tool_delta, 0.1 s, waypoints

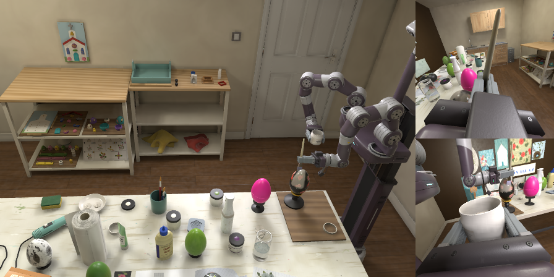R 722 1210 1666, -8 3 -100, -100 -1 8, 73. L 544 1139 1385, -100 0 -2, -2 33 95, 10. Base. Camera 1407, 3 59 80, 100 -5 0

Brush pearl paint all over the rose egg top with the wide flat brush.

R500500500500500500490 L507484500500501488490 B500500500
